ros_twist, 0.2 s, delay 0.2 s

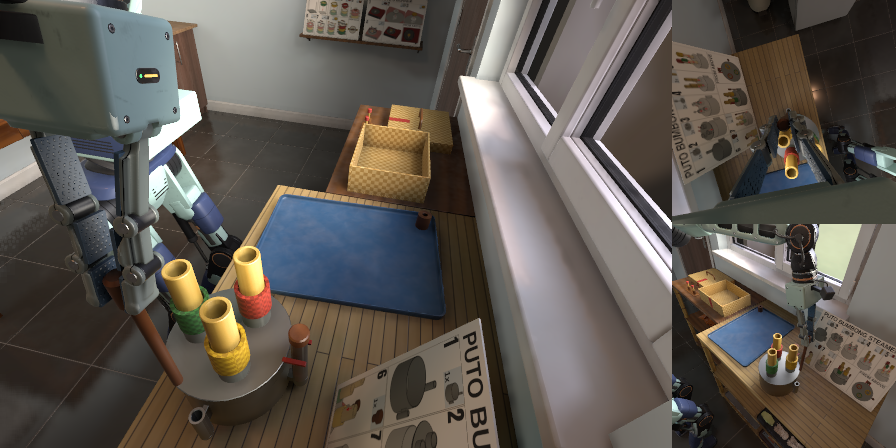R 446 -513 375, 0 -26 -97, -100 -1 0, 19. Base. Camera 634 -643 586, -12 75 -66, 98 20 6

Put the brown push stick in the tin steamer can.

twist: {linear: {x: -0.002, y: -0.001, z: -0.079}, angular: {x: 0.00, y: 0.00, z: 0.00}}
gripper: {position: 0.000}
cmd_vel: {linear: {x: 0.000, y: 0.000}, angular: {z: 0.00}}
